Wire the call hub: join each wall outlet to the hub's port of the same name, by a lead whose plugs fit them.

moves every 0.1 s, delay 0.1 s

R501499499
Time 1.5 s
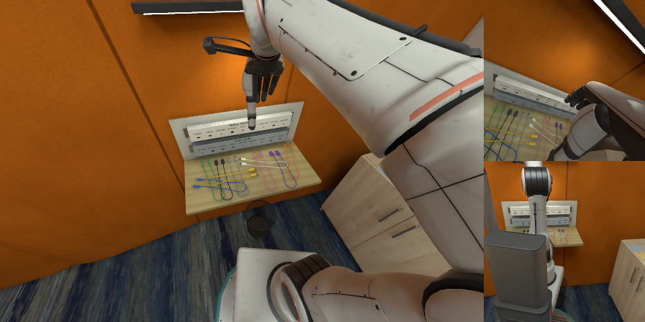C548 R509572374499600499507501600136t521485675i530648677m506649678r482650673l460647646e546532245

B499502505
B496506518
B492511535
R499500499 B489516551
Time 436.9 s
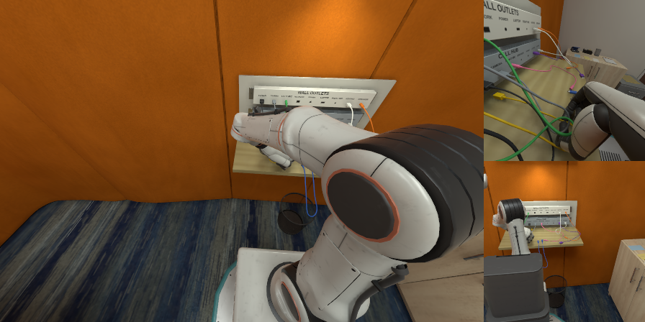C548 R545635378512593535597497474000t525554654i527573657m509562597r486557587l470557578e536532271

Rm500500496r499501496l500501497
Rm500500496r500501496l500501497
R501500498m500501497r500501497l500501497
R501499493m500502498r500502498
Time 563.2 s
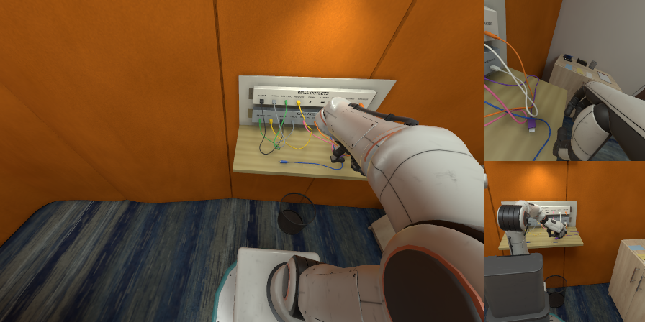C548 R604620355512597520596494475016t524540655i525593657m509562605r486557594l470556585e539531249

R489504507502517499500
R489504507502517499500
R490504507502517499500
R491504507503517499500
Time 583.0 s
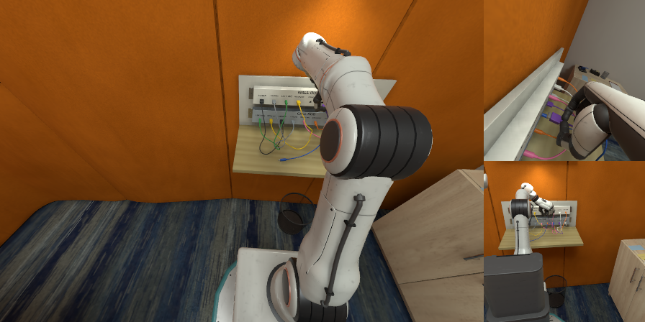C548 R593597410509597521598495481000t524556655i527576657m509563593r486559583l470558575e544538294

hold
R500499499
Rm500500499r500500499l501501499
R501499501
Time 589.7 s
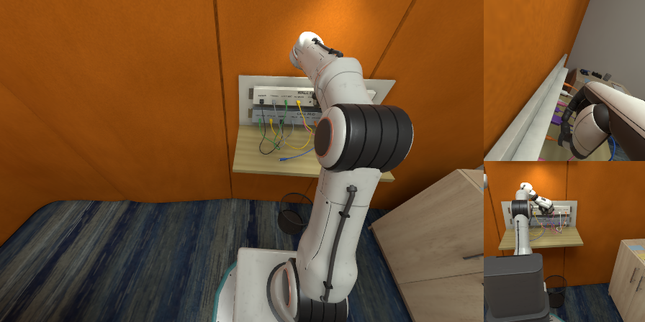C548 R594595418512596525598493482000t521557656i526576657m509564589r485561580l469559572e544541299

hold
hold
R501499504i504481488
R500499498t506513492i503487492m500500503r500499502l501499502
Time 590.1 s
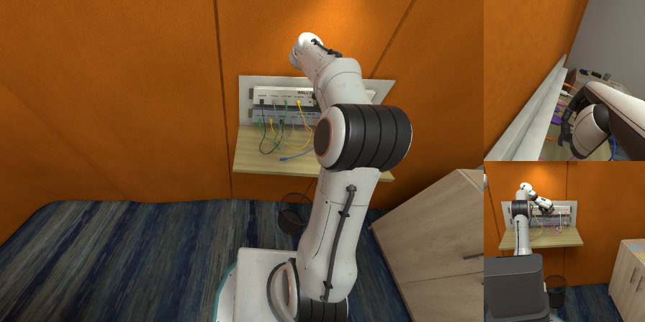C548 R594595418512596526598492481000t521557656i526576657m509564589r485561580l469559572e544541300

R500499497t504502496i500500496m500498509r501495505l501498505
R500499498t503493499i499508499m499499511r500497511l502496508
R500498498t502492500i498510500m499500509r500498510l501498509
R500497497t501491501m500502505
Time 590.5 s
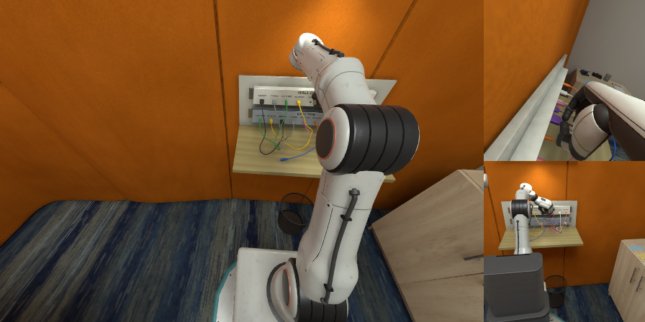C548 R594595416513596526598492482000t524553654i526580656m509563599r486557589l470556580e544540297

R500495496i499503500m500500503r500500503l500500503
R499491494t500499500r500500502
R499487492t500501500i500499500m500499502
R500486489500499500500t500502500m500499502
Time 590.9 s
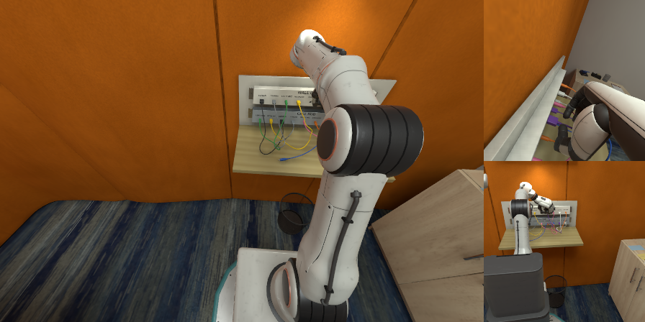C548 R594593415513596526598492482007t525547655i525585656m509563603r486557593l470555584e544539296

R499489482499492500500
R498494474497486499500
R498497469497483499500m500500501
R497498469498482499500
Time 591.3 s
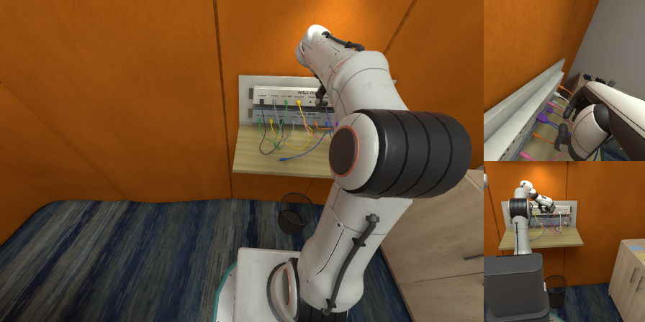C548 R593589406510596525599490497004t525548655i526585657m509562605r486557594l470555584e543535285

R496497470498482499500
R494498471497482498500
R492501473497482498500
R489504475497482499500
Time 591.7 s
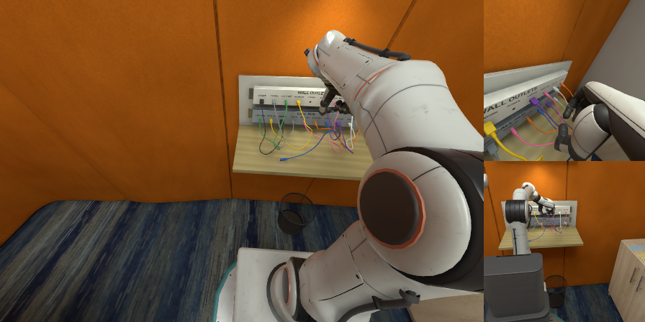C548 R590589394506597524596488525004t525549655i526585657m509562605r486557594l470555584e542531265

R486505476497482499500
R484507478498482499500
R482509480498482499500
R480510480497482499500
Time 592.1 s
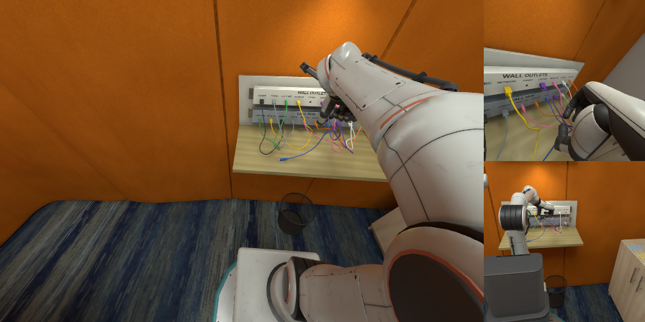C548 R583591384501598521585487551004t525549655i526585657m509562605r486557594l470555584e539531248

R480510481497482499500
R480510481497482500500
R480510482497482500500
R480511483497482500500
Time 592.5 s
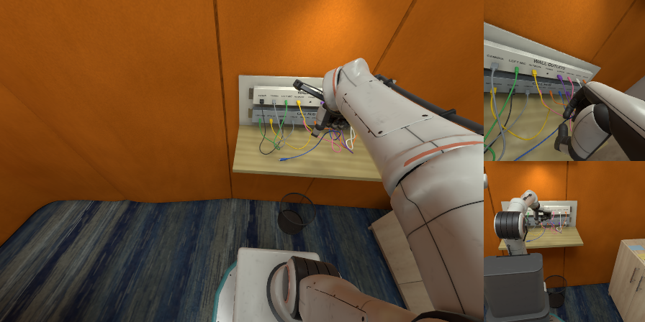C548 R575595377499598518570488571004t525549655i526585657m509562605r486557594l470555584e537534236

R480515486497481499500
R481518490497481499500
R481524495497482500500
R480529500497482500500
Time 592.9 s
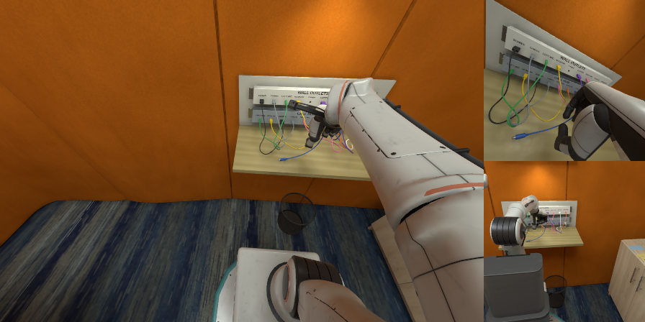C548 R565603370497599513543490590004t525549655i526585657m509562605r486557594l470555584e535536229

R480532505497482500500
R480533507497482500500
R480535508498481500500
R480534508498482500500
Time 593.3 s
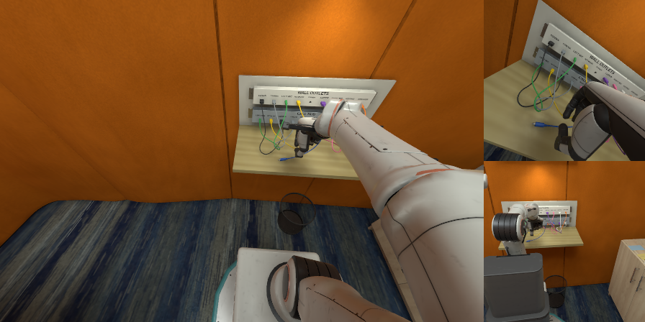C548 R556617372496600507517494598004t525549655i526585657m509562605r486557594l470555584e536535234

R483529506498485500500
R486523505498488501500
R492513503500493501500
hold
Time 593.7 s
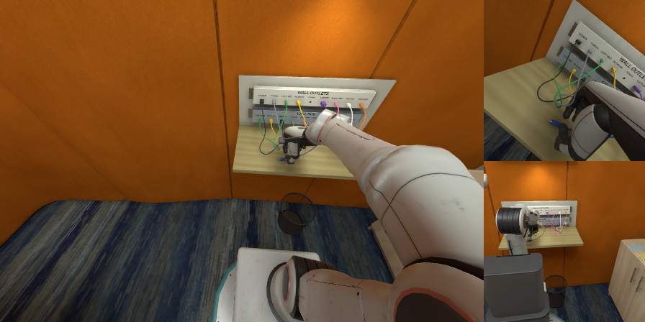C548 R550628374497600503497497600004t525549655i526585657m509562605r486557594l470555584e538532243

R500499500500500501500
hold
R500500500
hold
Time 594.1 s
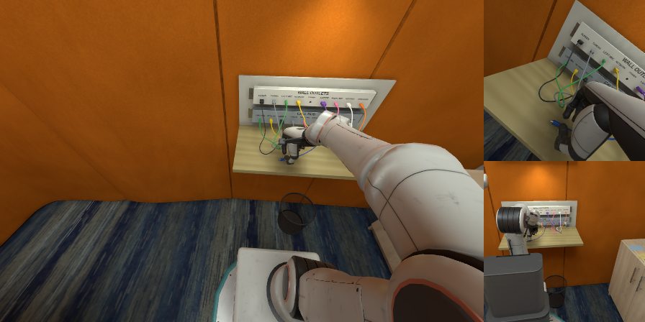C548 R549629374496600503495497600004t525549655i526585657m509562605r486557594l470555584e538532244

hold
R505506501500496500500
R508511502500493500500
R508512503500494501500
R505510502500496500500
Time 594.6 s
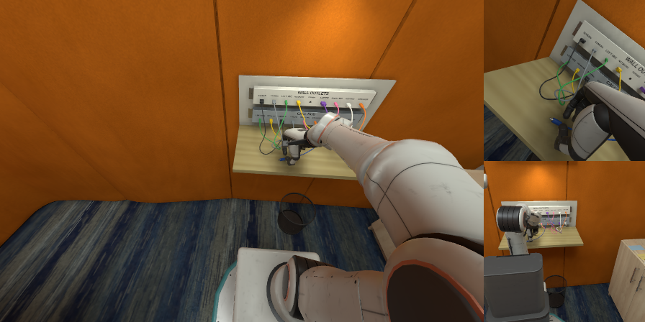C548 R551631375496600503491497600004t525549655i526585657m509562605r486557594l470555584e538532247

R502509500
R501507499
R501504499
hold
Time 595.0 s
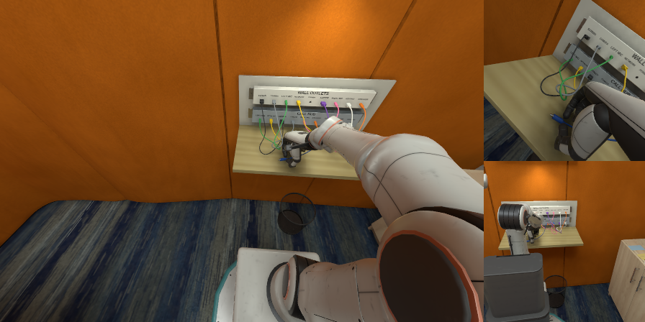C548 R552635376496600503486497599003t525549654i526585656m509562605r486557594l470555584e539531250

R500503499500500500500
Rt500502501i500498501
Rt499504500i500496500
Ri500495500
Rt499503500i500495500
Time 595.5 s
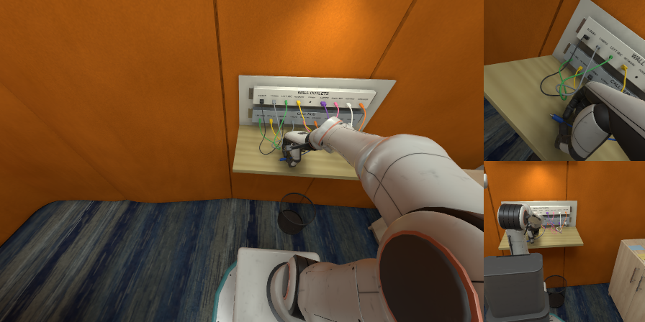C548 R552635376495600503486496599000t524552654i526582656m509562605r486557594l470555584e539531250

Rt500503501i500496501
Ri500496501
Rt500499501i500496501
Rt501502499i501497499m500500499r500500499
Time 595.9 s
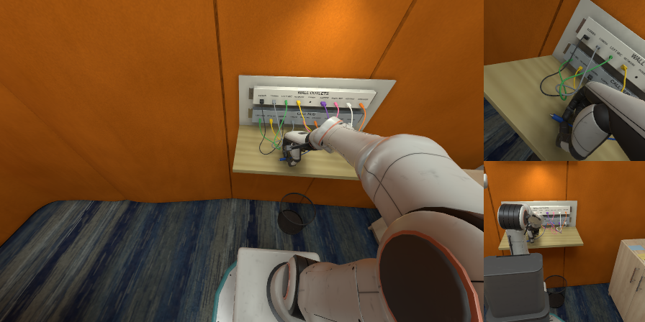C548 R552635376495600503486496599000t524554655i526578657m509562605r486557594l470555584e539531250

Rt501506497i501494497m500500496r500500496l501501497
Rt501510496i501492496m500499495l501501496
R500503499m500500495r500500496
Rm500500495r500500496l501501496
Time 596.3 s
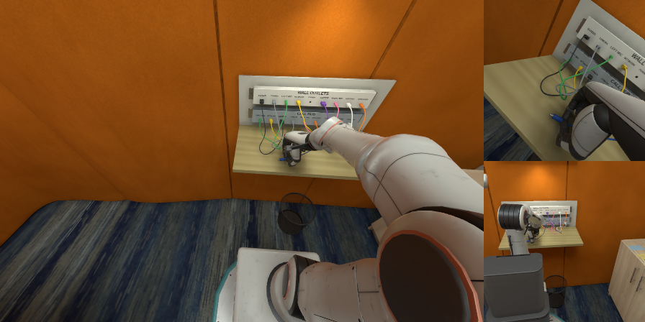C548 R553636376495600503486496599000t524555654i526576656m509562602r486557591l470556581e539531250

Rm500500496r500501496
Rm500500496r500501496l500501497
Rm500500496r500501496l500501497
Rm500500496r500501496l500501497
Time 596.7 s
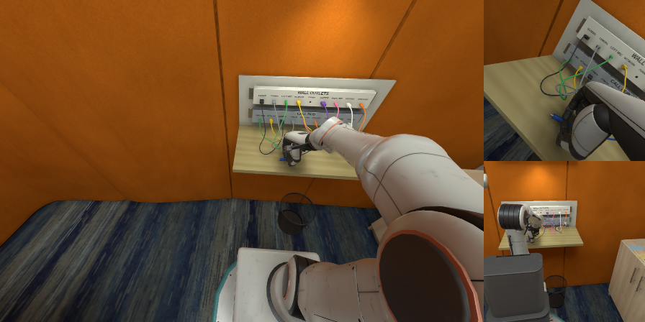C548 R553636376495600503486496599000t524555654i526576656m509562595r486557585l470558577e539531250

Rm500500496r500501496l500501497
hold
Rm500502498r499502498l500501498
hold
R500501499
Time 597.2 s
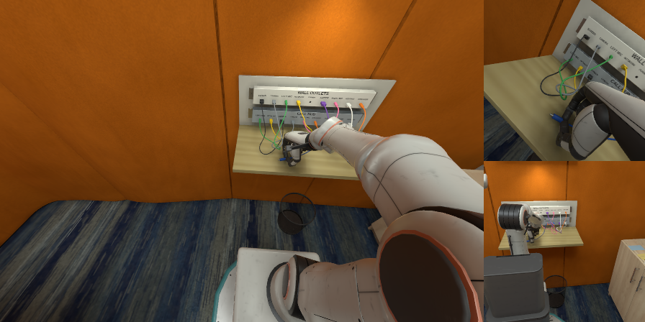C548 R553636376495600503486496599000t524555654i526576656m509563590r486559580l469559573e539531250

R500498499m500501499r500502499
R500494500
R501491500t501507497i501493497
R501493500t501504498i501496498
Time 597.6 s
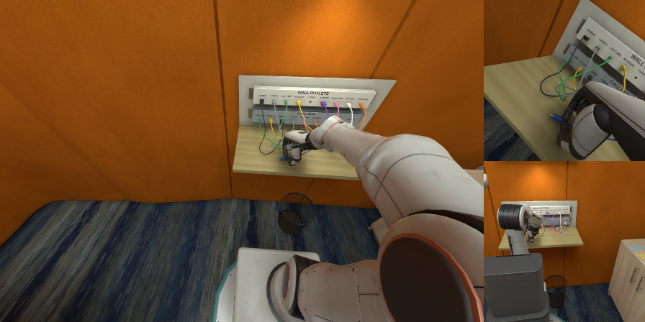C548 R553634375496600503486496599000t524556654i526576656m509564589r486561579l469560572e539531249

R500497499
Ri501496498m500499501
Rl501499501
Rr500500501
R503491498500505501500
